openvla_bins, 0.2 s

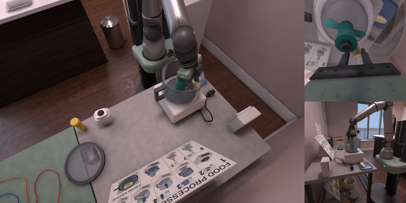R 182 -80 652, 36 54 76, 56 -78 28, 37. Base. Camera 747, -6 -48 -87

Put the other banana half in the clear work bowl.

127 123 119 129 124 126 106 128 128 128
